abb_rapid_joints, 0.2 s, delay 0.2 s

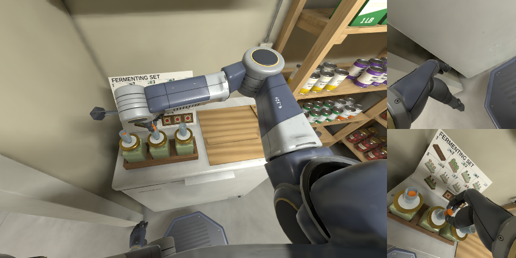R joints 4 101 -91 95 63 -92 97, 465 53 1080, 0 -1 -100, 100 -10 0, 13, tips 15 33 124, 23 62 126, 6 60 125, -10 43 56, -22 42 51. L joints 86 -21 7 52 57 -50 -139, 171 237 521, 0 0 -100, -100 1 0, 96, tips 15 12 123, 21 -106 124, 4 -106 125, -13 -107 122, -28 -104 102. Torso joints 628. Base. Head -14 52. Camera 106 -18 1482, 60 -15 -79, -25 -97 0
T_ROB_R: MoveAbsJ [3.8,100.6,-91.5,95.3,63.5,-92.4,96.5], vmax, fine, tool0;
T_ROB_R: g_MoveTo 12.8;
T_ROB_R: Set_thumb [15.3,32.9,124.2];
T_ROB_R: Set_index [23.3,61.6,125.8];
T_ROB_R: Set_middle [5.6,59.8,124.6];
T_ROB_R: Set_ring [-10.0,43.0,55.9];
T_ROB_R: Set_little [-21.7,41.5,51.2];
T_ROB_L: MoveAbsJ [86.5,-21.2,6.6,51.6,56.7,-49.6,-138.6], vmax, fine, tool0;
T_ROB_L: g_MoveTo 96.0;
T_ROB_L: Set_thumb [15.1,12.0,123.1];
T_ROB_L: Set_index [21.1,-105.7,124.2];
T_ROB_L: Set_middle [4.0,-106.2,125.3];
T_ROB_L: Set_ring [-12.5,-106.9,121.5];
T_ROB_L: Set_little [-28.1,-104.4,102.2];
Set_torso [627.8];
Set_base [0.0,0.0,0.0];
Set_head [-14.3,51.6];

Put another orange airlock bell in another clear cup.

T_ROB_R: MoveAbsJ [3.9,100.2,-91.7,95.5,63.0,-92.1,96.8], vmax, fine, tool0;
T_ROB_R: g_MoveTo 0.0;
T_ROB_R: Set_thumb [16.5,43.2,121.2];
T_ROB_R: Set_index [22.7,54.5,123.3];
T_ROB_R: Set_middle [6.3,56.7,123.6];
T_ROB_R: Set_ring [-10.2,43.3,55.7];
T_ROB_R: Set_little [-21.0,40.6,51.9];
Set_head [-14.2,51.6];
